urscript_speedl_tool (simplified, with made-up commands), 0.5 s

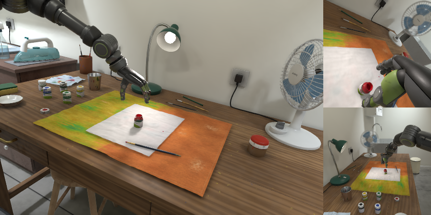R -70 297 753, 0 100 -1, 99 0 14, 72, tips 16 6 114, 25 94 112, 6 95 114, -11 95 111, -29 91 94. Camera 1162, 4 40 92, 99 -11 0

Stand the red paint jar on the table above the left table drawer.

speedl(in_tool([-0.023, 0.036, 0.035, 0.00, 0.00, 0.02]), a=5)
rq_move(34)
set_thumb([0.000, 0.000, 0.000])
set_index([0.000, 0.000, 0.000])
set_middle([0.000, 0.000, 0.000])
set_ring([0.000, 0.000, 0.000])
set_little([0.000, 0.000, 0.000])
